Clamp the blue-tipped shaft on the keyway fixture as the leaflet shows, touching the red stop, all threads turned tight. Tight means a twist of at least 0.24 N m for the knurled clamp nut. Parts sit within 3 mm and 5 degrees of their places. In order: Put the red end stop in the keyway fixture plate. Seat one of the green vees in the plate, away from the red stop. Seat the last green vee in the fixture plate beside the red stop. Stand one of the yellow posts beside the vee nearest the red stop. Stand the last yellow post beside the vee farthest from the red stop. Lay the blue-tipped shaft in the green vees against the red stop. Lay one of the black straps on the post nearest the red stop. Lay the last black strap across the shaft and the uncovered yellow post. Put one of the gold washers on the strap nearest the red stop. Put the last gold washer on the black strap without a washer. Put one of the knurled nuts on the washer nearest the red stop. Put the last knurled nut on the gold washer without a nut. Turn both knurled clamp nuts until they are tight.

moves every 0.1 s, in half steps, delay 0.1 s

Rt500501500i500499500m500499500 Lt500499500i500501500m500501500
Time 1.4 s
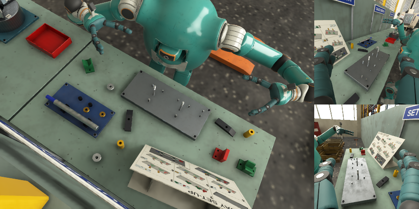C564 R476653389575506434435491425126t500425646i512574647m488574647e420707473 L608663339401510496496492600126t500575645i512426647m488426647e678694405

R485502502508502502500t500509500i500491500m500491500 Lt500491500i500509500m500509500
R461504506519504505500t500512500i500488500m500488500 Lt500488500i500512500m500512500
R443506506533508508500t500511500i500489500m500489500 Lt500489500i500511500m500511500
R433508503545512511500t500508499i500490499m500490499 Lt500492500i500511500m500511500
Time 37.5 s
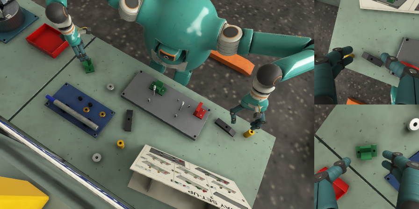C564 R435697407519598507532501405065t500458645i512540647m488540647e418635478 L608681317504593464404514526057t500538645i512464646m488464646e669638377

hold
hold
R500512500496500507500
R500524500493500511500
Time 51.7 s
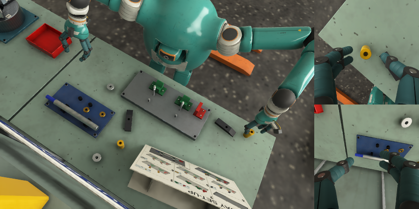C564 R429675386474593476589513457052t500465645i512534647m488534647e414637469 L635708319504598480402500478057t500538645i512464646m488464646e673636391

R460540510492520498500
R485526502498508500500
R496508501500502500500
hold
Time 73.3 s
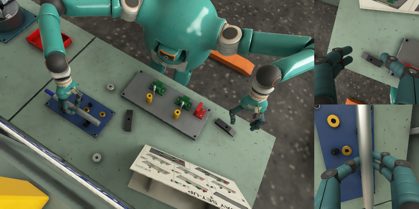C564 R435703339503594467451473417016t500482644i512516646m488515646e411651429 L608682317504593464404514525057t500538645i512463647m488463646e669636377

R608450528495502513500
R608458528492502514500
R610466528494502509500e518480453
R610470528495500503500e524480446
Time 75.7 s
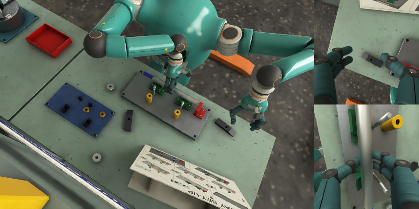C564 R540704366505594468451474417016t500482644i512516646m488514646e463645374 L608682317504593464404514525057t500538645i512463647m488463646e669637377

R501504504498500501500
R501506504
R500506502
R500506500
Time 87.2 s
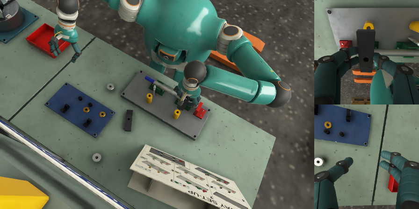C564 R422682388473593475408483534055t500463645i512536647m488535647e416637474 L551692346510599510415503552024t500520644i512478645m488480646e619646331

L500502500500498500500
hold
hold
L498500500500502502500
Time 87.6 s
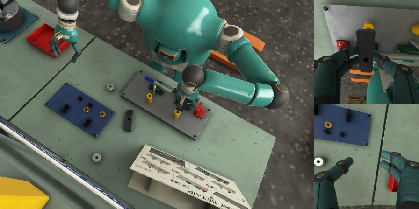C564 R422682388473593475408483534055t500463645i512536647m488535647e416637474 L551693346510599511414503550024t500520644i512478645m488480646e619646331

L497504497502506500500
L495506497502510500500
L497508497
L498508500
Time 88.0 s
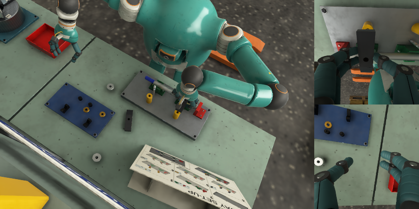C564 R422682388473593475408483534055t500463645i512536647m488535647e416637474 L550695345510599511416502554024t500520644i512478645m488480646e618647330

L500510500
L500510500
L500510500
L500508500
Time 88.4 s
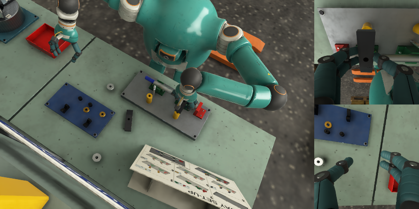C564 R422682388473593475408483534055t500463645i512536647m488535647e416637474 L550697345510599511416502554024t500519644i512478645m488480646e618649330

L500510500
L500510500
L500510500
L500510500
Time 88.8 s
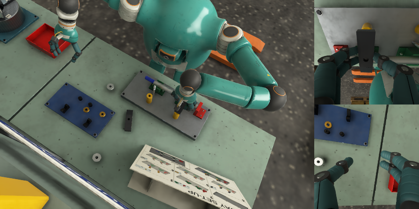C564 R422682388473593475408483534055t500463645i512536647m488535647e416637474 L550700345510599511416502554024t500519644i512478645m488480646e618650330

L500510500
L498508500
L498508500t500471485i500520492m500531485
L500510500
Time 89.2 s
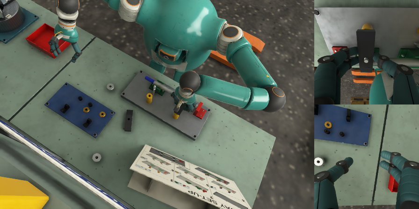C564 R422682388473593475408483534055t500463645i512536647m488535647e416637474 L550702345510599511416502554024t500520644i512478645m488480646e618651330

L500510500
L500508500
L500504500
hold
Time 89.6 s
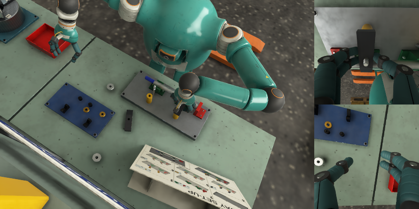C564 R422682388473593475408483534055t500463645i512536647m488535647e416637474 L550704345510599511416502554024t500520644i512478645m488480646e618652329

hold
L500502500t500478491i500514496m500522491
Lt500493498i500504499m500507498
Lt500501500i500499500m500499500
Lt500502500i500498500m500498500
Lt500503500i500497500m500497500
Lt500505500i500496500m500495500
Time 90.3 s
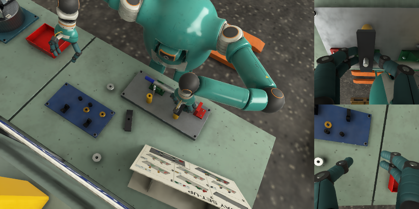C564 R422682388473593475408483534055t500463645i512536647m488535647e416637474 L550704345510599511416502554029t500523645i512476645m488477647e618652329

Lt500515500i500486501m500486500
Lt500514501i500489501
Li500492501
hold
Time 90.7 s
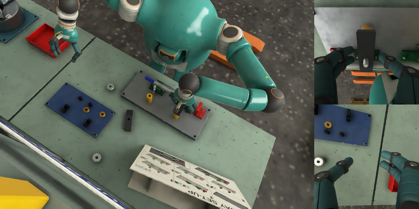C564 R422682388473593475408483534055t500463645i512536647m488535647e416637474 L550704345510599511416502554055t500537645i512465646m488465647e618652329

hold
Li500499500
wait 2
L500492500
L500466500e499476504
L490442498498498501500e493464504
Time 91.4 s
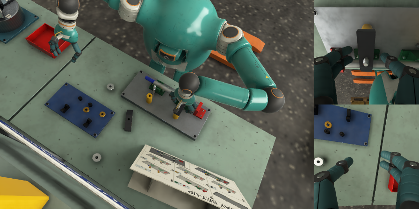C564 R422682388473593475408483534055t500463645i512536647m488535647e416637474 L550701345510599511416502555057t500538646i512463646m488463647e618650330

L459438491487492509500e471464501
L429452488477486519500e459468498
L423474486467484531500e471480499
L429494488465484539500
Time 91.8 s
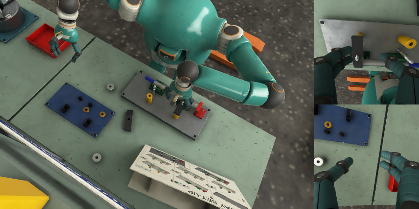C564 R422682388473593475407483534055t500463645i512536647m488535647e416637474 L538691342496600496412499547057t500538646i512463646m488463647e612644330

L427506487471480540500
L413512486480476538500
L395524481493472529500
L388532477504472516500
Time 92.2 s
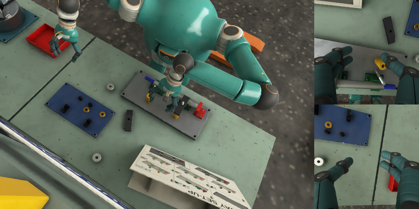C564 R422682388473593475408483534055t500463645i512536647m488535647e416637474 L519694338474594477407482533057t500538646i512463646m488463647e604647328

L394538477513472497500
L406542480518474480500
L412554481516476469500
L422564484512478468500
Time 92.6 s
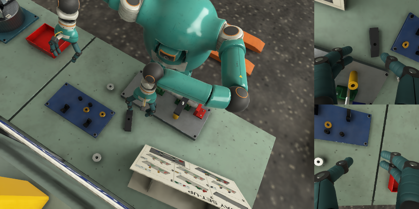C564 R422682388473593475408482534055t500463645i512536647m488535647e416637474 L499703334489598484401491512057t500538646i512463646m488463647e578652329

L447564490505484479500
L474552495500490492500
L495530497
hold
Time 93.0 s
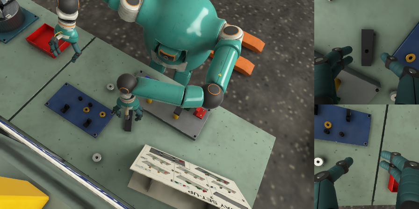C564 R422682388473593475408483534055t500463645i512536647m488535647e416637474 L491714332500599486400501503057t500538646i512463646m488463647e565656333

L500500500
hold
L500504500t500495500i500505500m500505500
L498524500500498502500
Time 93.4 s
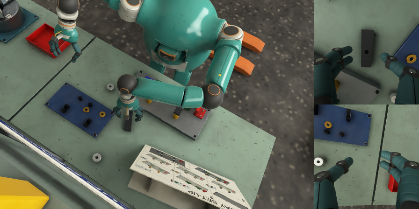C564 R422682388473593475408483534055t500463645i512536647m488535647e416637474 L491714332500599486400500504056t500537646i512464646m488464647e566657333

L498544500t500495500m500505500
L498550501500498500500t500495500i500505500m500505500
L498542501t500495500i500505500m500505500
L500524502t500494500i500505500m500505500
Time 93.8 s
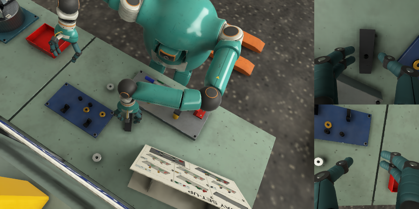C564 R422682388473593475408483534055t500463645i512536647m488535647e416637474 L491724332499599486400500502043t500531646i512470646m488470647e565662333

Lt500494500i500505500m500505500
Lt500494499i500505500
Lt500494499i500504500m500504500
Lt500495500i500504500m500505500
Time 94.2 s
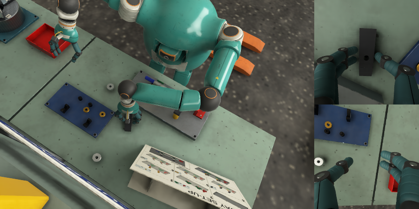C564 R422682388473593475408483534055t500463645i512536647m488535647e416637474 L491724332500599486400500502033t500524645i512476646m488472646e565662333

Lt500496500i500504500
Lt500501500i500504500
Li500499500m500504500
Li500499500m500504500
hold
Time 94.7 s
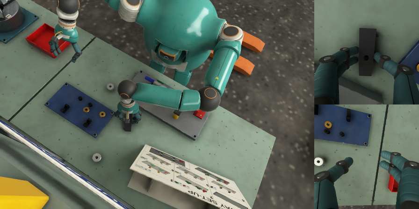C564 R422682388473593475408483534055t500463645i512536647m488535647e416637474 L491724332500599486400500502030t500524645i512477647m488476646e565662333

Lm500504500
hold
Lm500504500
Li500501500m500499500
Lt500486496i500511497m500510498
Lt500474489i500521493m500519494
Lt500468483i500526489m500526490
hold
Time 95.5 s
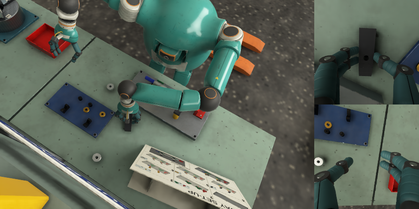C564 R422682388473593475408483534055t500463645i512536647m488535647e416637474 L491724332500599486400500502024t500520645i512479646m488479646e565662333

Lt500469484i500527489m500526490
hold
hold
L500472500500502502500
L502442500499504504500
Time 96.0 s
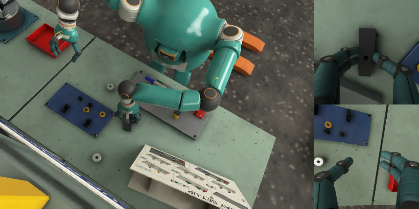C564 R422682388473593475408483534055t500463645i512536647m488535647e416637474 L491724332500599486400500502023t500519644i512479646m488479646e565661333

L510412509494510517500
L522402520490518532500
L530410526485522542500e597460476
L538426537483524541500e598470482
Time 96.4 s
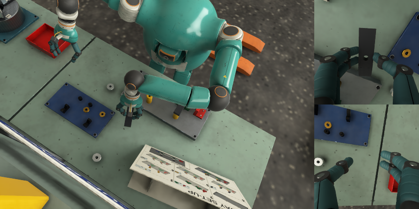C564 R422682388473593475407483534055t500463645i512536647m488535647e416637474 L493706335482597481402484513023t500519644i512479646m488479646e579653329

L548432554488528524500e577468491
L559438569492530500500e543460501
L562446572497530479500e510452509
L560460571503526466500e489452512
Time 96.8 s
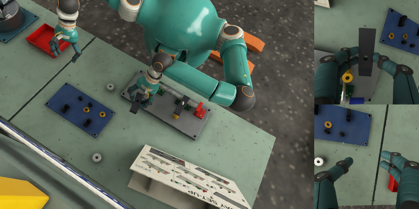C564 R422682388473593475407483534055t500463645i512536647m488535647e416637474 L504692347467592478409475534023t500519644i512479646m488479646e590644329

L558482571507522458500e467462514
L557496568507520456500e457476514
L544514553504516468500e469488508
L528528534502510484500
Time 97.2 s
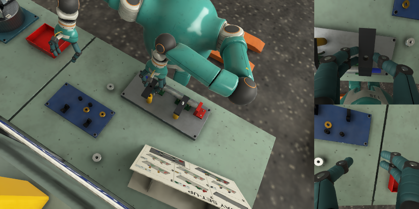C564 R422682388473593475408483534055t500463645i512536647m488535647e416637474 L516689362490599486412498547023t500519644i512479646m488479646e584639331

L514520518
L505506505
hold
hold
L500500502502500499500
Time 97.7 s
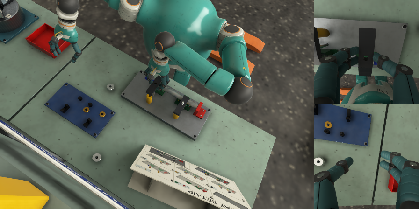C564 R422682388473593475408483534055t500463645i512536647m488535647e416637474 L519693365494599487413501550023t500519644i512479646m488479646e584640331

L499504504505500497500
L501508504505500495500
L501510502
L500510500
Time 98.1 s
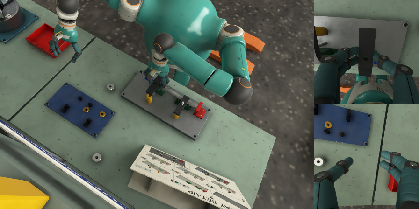C564 R422682388473593475408483534055t500463645i512536647m488535647e416637474 L519695365496599490413502550023t500519644i512479646m488479646e583641330

L500510500
L500510502
L500508502
L500510500
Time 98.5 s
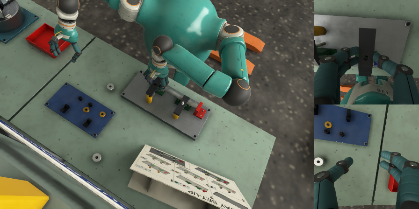C564 R422682388473593475408483534055t500463645i512536647m488535647e416637474 L519697366496599490413502550023t500519644i512479646m488479646e583643330

L500510500
L500510500
L500508500
L500508500
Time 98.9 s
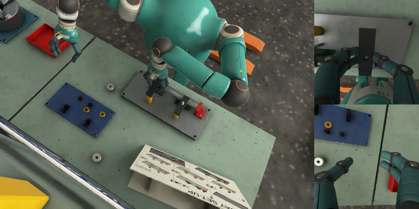C564 R422682388473593475408483534055t500463645i512536647m488535647e416637474 L519700365496599490413502550023t500519644i512479646m488479646e582644330

L500508500
L500510500
L500510500
L500510500
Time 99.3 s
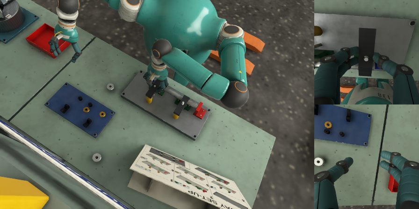C564 R422682388473593475408483534055t500463645i512536647m488535647e416637474 L519702365496599490413502550023t500519644i512479646m488479646e582646329

L501508502
L501506502
L500504500t500470485i500527488m500526489
hold
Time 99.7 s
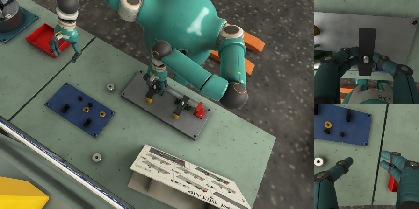C564 R422682388473593475408483534055t500463645i512536647m488535647e416637474 L519704366496599490413502550023t500519644i512479646m488479646e582647329

hold
Rt500499500i500501500m500501500
Rt500492503i500508502m500508502
Rt500483504i500520503m500520503
Rt500468501i500527501m500531501
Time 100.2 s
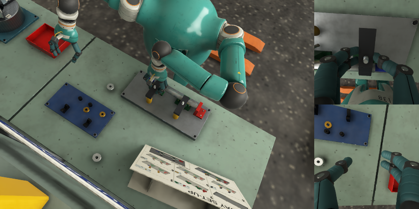C564 R422682388473593475408483534071t500456648i512544649m488543649e416637474 L519704366496599489413502550023t500519644i512479646m488479646e582647329

Rt500470498i500526499m500530498
Ri500521497m500520497
Rt500490497
hold
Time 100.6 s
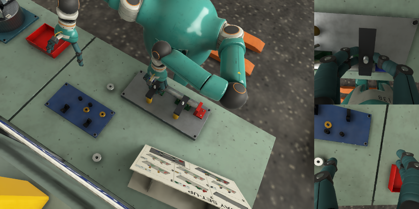C564 R422682388473593475408483534126t500426646i512572647m488573647e416637474 L519704366496599489413502550023t500519644i512479646m488479646e582647329

hold
L500498500
hold
hold
hold
